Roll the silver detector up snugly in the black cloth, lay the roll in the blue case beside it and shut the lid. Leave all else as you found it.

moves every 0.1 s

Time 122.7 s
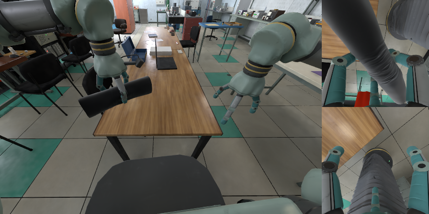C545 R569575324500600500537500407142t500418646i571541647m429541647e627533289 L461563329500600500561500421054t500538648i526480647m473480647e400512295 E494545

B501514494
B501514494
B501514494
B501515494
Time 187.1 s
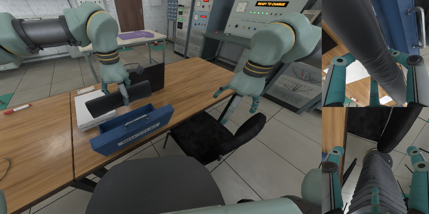C545 R569575324500600500537500407142t500418646i571541647m429541647e627533290 L460571335500600500560500420054t500539648i527480647m473480647e400518298 E494545

L493552523500503499500
L494554517501503499500
L495555513501503499500
L496557507501503500500
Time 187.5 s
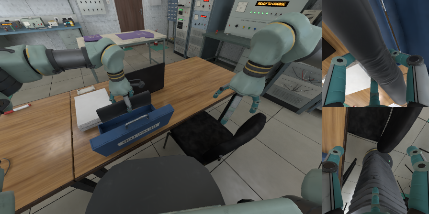C545 R569575323500600500537500407142t500418646i571541647m429541647e627533289 L458591343500600500557500418054t500538648i527480647m473480647e400530303 E494545

L498556504
L499549501500502500500
L500538500
L499521499501502500500
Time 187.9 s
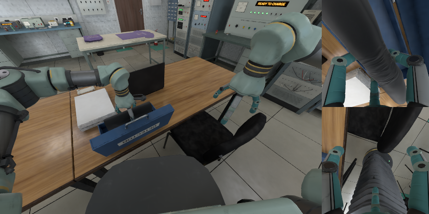C545 R569575323500600500537500407142t500418646i571541647m429541647e627533289 L457612345500600500554500416054t500539648i527480647m473480647e400542305 E494545

hold
hold
hold
hold
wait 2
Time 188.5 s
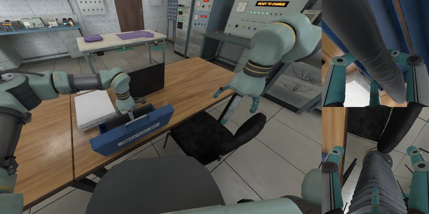C545 R569575323500600500537500407142t500418646i571541647m429541647e627533289 L457615345500600501553501415054t500539648i527480647m473480647e400543305 E494545

L500497499
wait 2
L500510499
L501522498
L500532498
L500530500
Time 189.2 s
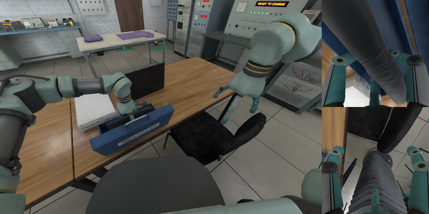C545 R569575323500600500537500407142t500418646i571541647m429541647e627533289 L457620345500600500553500415054t500539648i527480647m473480647e400548306 E494545

L498524502
L496517504
L495512506
L494509506
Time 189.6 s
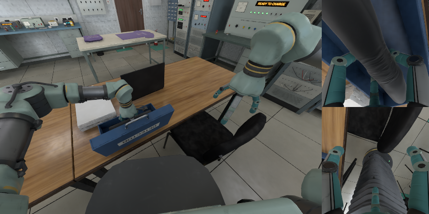C545 R569575323500600500537500407142t500418646i571541647m429541647e627533289 L456630347500600500553500415054t500539648i527480647m473480647e401553306 E494545

L496505504
hold
hold
hold
